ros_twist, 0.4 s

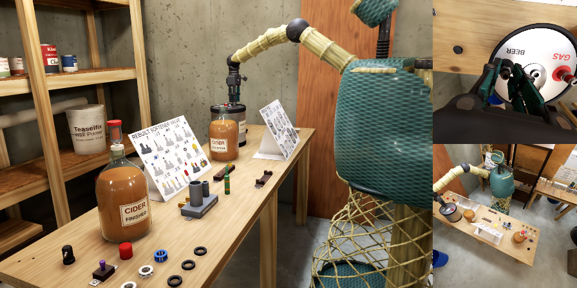R 947 -240 277, 0 0 -100, -9 100 0, 24. Base. Camera -308 1374 564, 64 -72 -27, -76 -65 -4

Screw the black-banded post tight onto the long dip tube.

twist: {linear: {x: -0.001, y: -0.001, z: -0.001}, angular: {x: -0.01, y: 0.01, z: 0.96}}
gripper: {position: 0.024}
cmd_vel: {linear: {x: 0.000, y: 0.000}, angular: {z: 0.000}}
